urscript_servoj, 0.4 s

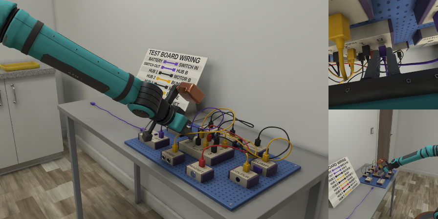R joints 50 2 121 58 18 -70, 566 -507 826, 66 -38 -65, 50 87 0, 14. Camera -285 -760 1199, 88 35 -31, 37 -93 0
servoj([0.8668, 0.0357, 2.1071, 1.0139, 0.3065, -1.2256])
rq_move(222)

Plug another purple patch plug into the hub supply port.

servoj([0.8655, 0.0391, 2.1078, 1.0073, 0.3054, -1.2198])
rq_move(230)
